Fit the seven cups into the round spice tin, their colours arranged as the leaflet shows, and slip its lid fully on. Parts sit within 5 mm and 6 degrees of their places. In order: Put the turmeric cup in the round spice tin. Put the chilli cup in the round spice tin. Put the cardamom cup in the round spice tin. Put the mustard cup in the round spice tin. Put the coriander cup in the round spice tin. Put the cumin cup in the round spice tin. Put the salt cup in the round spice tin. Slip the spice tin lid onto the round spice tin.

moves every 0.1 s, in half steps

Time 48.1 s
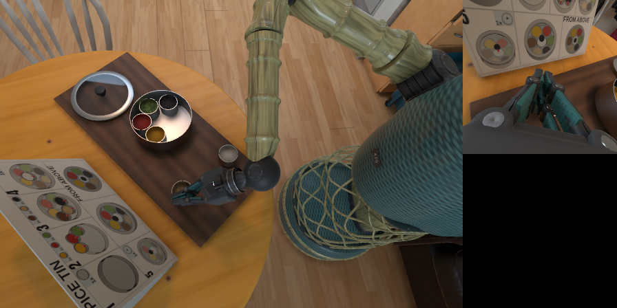C566 R486670290419556485481500598002e543606414

R496410523500502500500
R492434555500514500500
R487466586500526502500
R485490602500530502500
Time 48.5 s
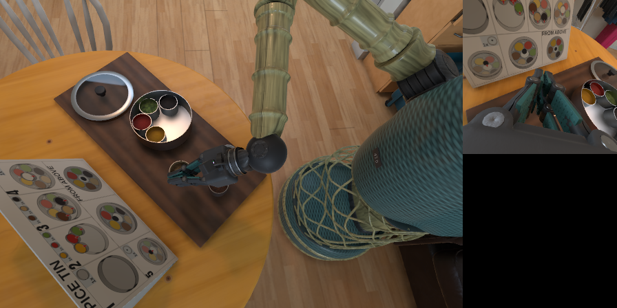C566 R484655302417556493491500600002e548598422

R483500608500530500500e520504554
R483500608500530500500
R483502608500530500500
R485502606500530500500
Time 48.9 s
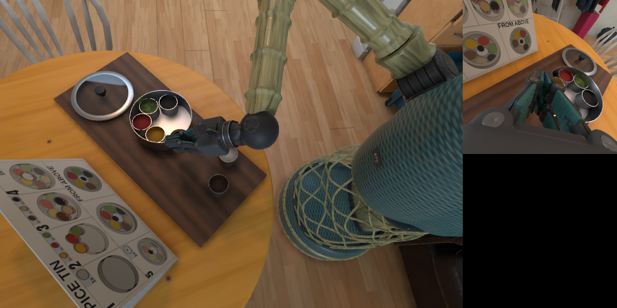C566 R481655323417556508510501599002e553598434

R485504608500530500500
R485504604500530500500
R486502596502528500500
R490502573502522500500
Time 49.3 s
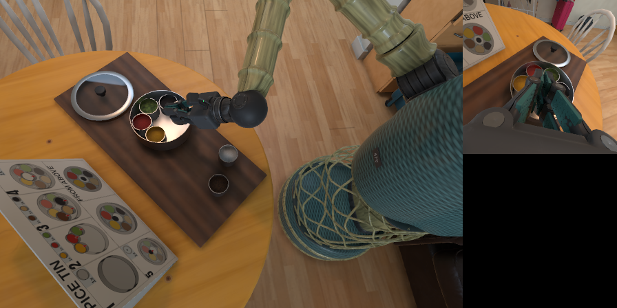C566 R477656348422556527534501594002e559599444

R495502547500514500500
R498500522
hold
hold
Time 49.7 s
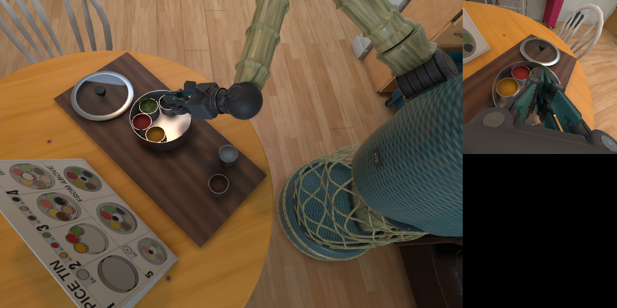C566 R477656355423556532539501592002e560599447

hold
R498518496
R495534492500502500500e485522490
R495542492
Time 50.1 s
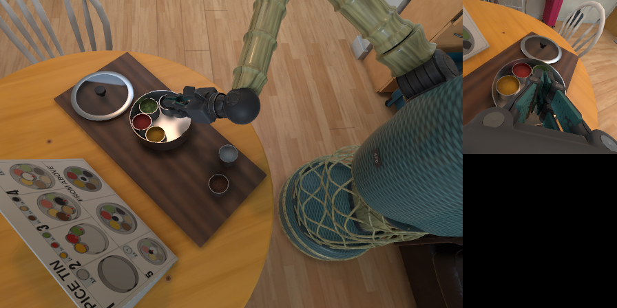C566 R476661354424556533540501591002e559601446

R500542496
R502546500
R502552500
R500544502
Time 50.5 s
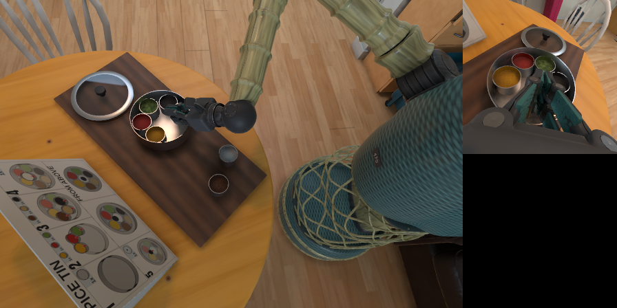C566 R476672354424556533540501591002e556606445

R503532506
R503520506
R502512504500500500510
R502504500500500500508
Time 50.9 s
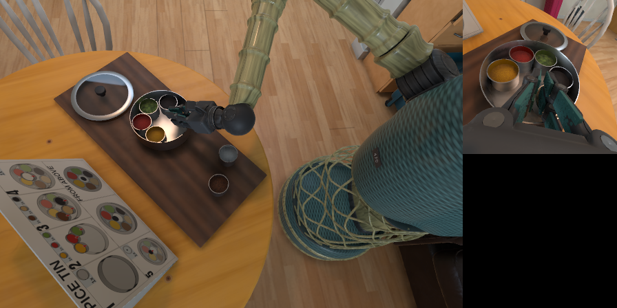C566 R476676355424556533540501592015e556609445

hold
hold
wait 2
R500472500
R502446496500498500500
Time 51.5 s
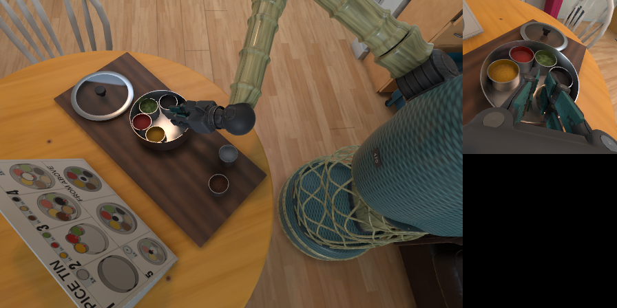C566 R476674355424556533540501592014e556608446

R514446478500490500500
R526462459502482500503
R534482440502474500500
R543498427500468498505
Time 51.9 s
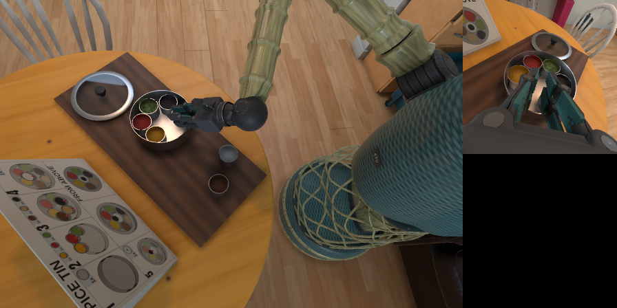C566 R480665349421555525531501595016e558603445

R544504423500468498500
R546504423500466500500e493504491
R546504423500466500500e493506491
R546506425500466500504e493502489
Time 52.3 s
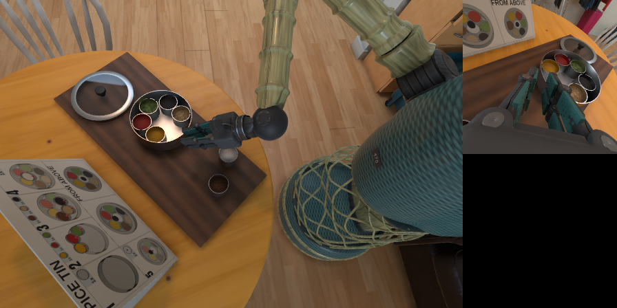C566 R491666330417556503504500600019e556603443

R546506421500466500500e490500485
R546504421500466498500e490500485
R546504425500466498500e490504485
R543506433500468500503
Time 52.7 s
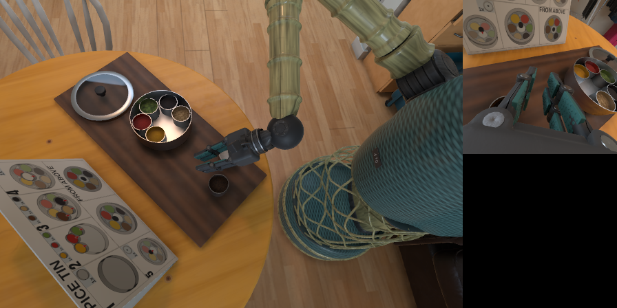C566 R502667313419557482478500598023e554602438

R533506448500476500500
R520502464500484498500
R510500483
R504500496498496500500
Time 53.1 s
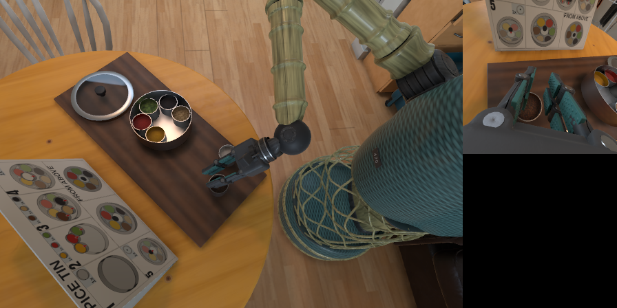C566 R507668305423557473466499594026e553603436

R500500500
hold
hold
hold
R502510518500500500491
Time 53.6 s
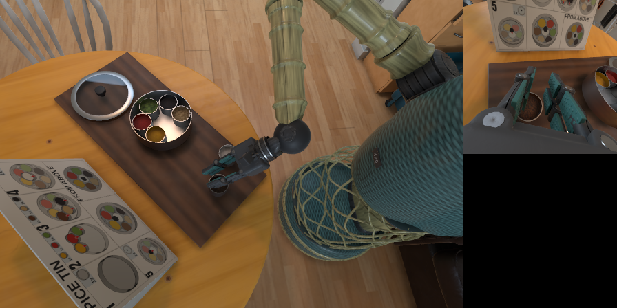C566 R507668305423557471465500594026e553603437

R506520534500500500490
R505526530
R502530516
R500530504
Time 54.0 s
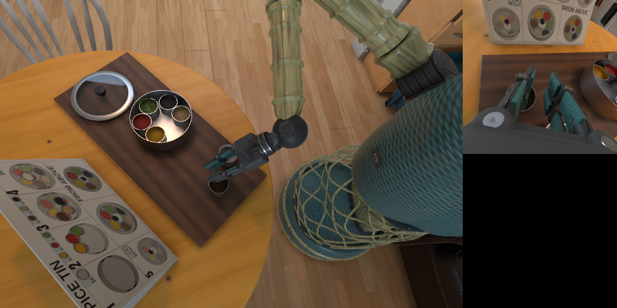C566 R507673310423557471465500594026e554607442

R502526500
R502514500
hold
R500500500
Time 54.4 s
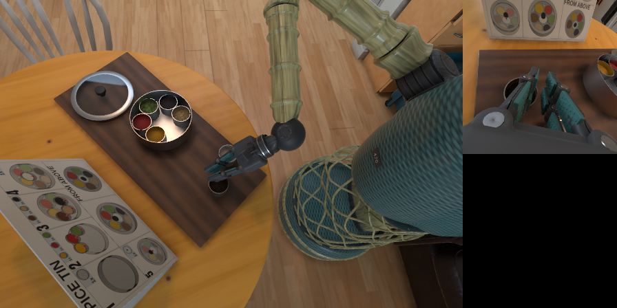C566 R508676310423557471465500594016e554609442

R500500500500500500484
hold
hold
R500500498
hold
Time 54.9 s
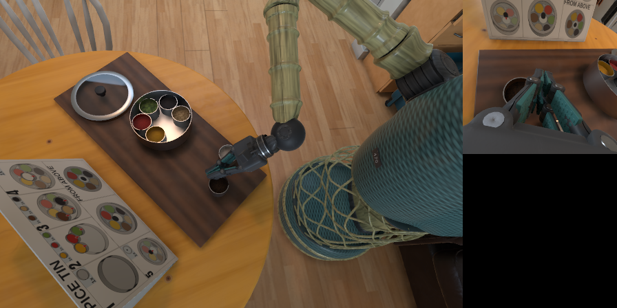C566 R507677310423557471465500594002e553609442

hold
hold
R500468500
R500434500
R497412506
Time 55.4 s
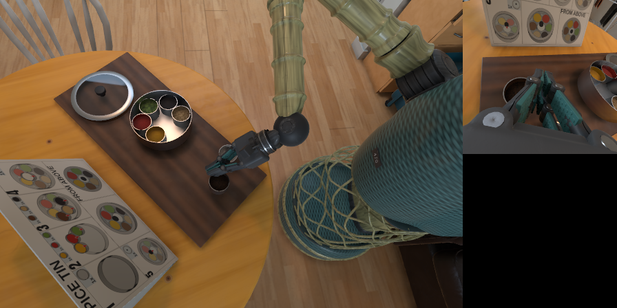C566 R507667311423557471465500594002e555604442

R488412517
R468436542500494500500
R451464566500486500500
R438486581500484500500
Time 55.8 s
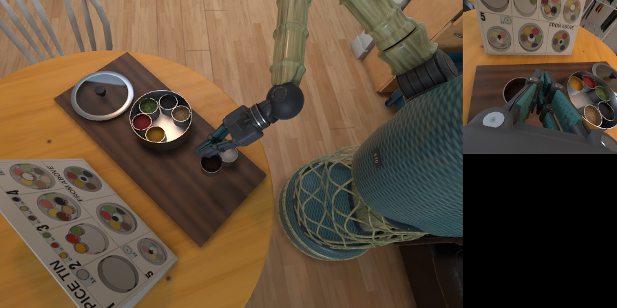C566 R499655321425557467459500591002e565598453

R437498585500484500500
R436502583500484500500e552532575
R437502585498484500500e551528565
R439504585498486500500e548516553
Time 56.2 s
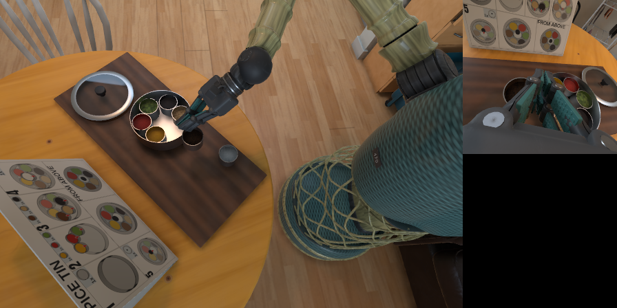C566 R485656340430557457449500586002e577604469

R445500574500488500500e540506540
R459498555502490500500
R474500535500494500500
R488500517500498502500
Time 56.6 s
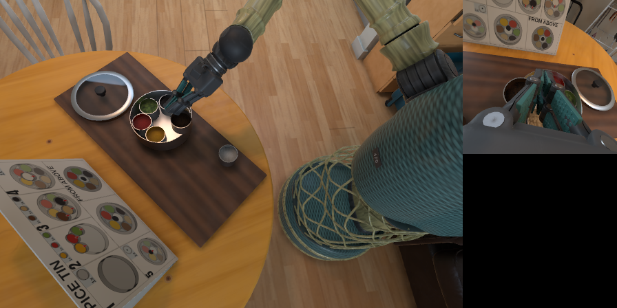C566 R477656351432557453443500582002e583605475

hold
hold
hold
R486502499
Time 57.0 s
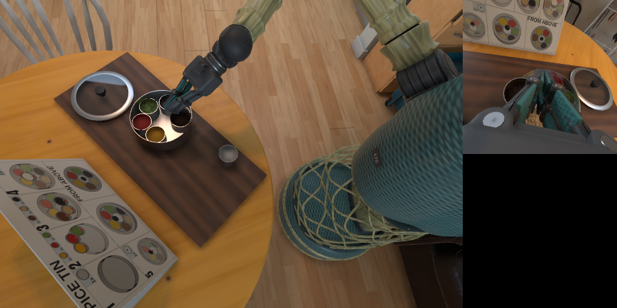C566 R477656351432556453443500582002e584605476

R472508499500500498500
R474518499
R484526500
R494530501
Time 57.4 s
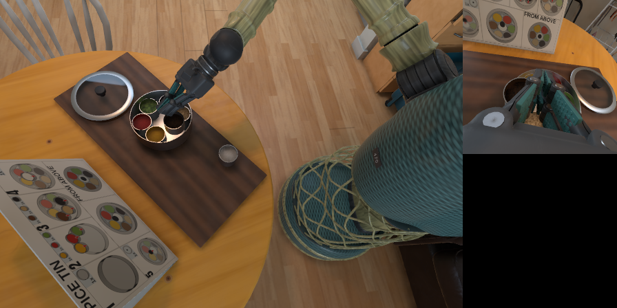C566 R472661351433557453443500582002e581606473

R498532500
R500530498
R502530498
R502534500
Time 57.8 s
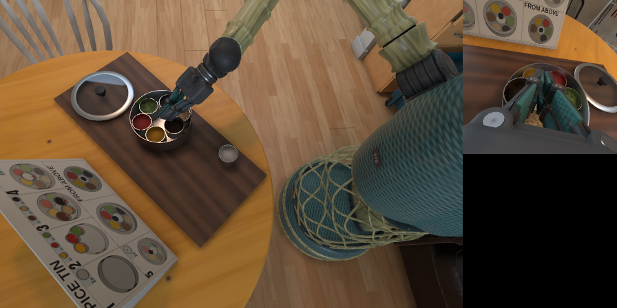C566 R472668351432557453443500582002e579609473

R500538500
R500534498
R502524498
R504516498
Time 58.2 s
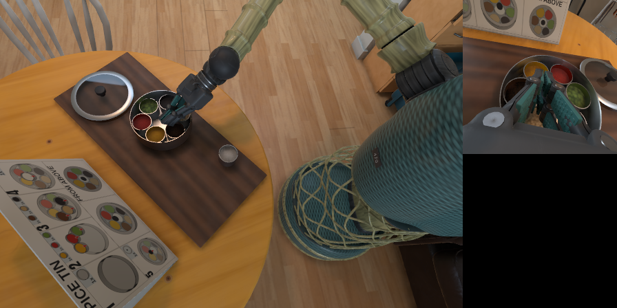C566 R472675351432557453443500582002e578614474

R502510500500500500510
R500504500500500500508
hold
hold
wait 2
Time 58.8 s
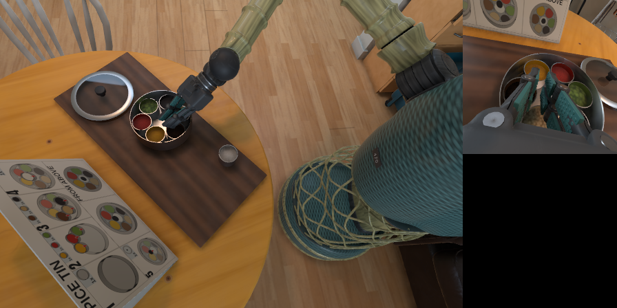C566 R472676351432557453443500582014e577614474

R502474498e504492502
R506448495500500500508
R523448488500502500500
R544462475500506500516
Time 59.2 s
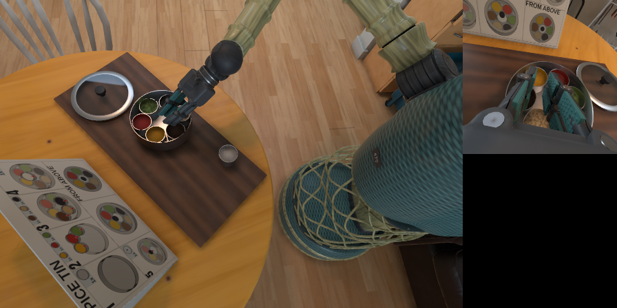C566 R474668350432557453444500583022e579611474

R563482467500510500500
R578496460500512500515
R584504455500512500500
R584506455500512500515
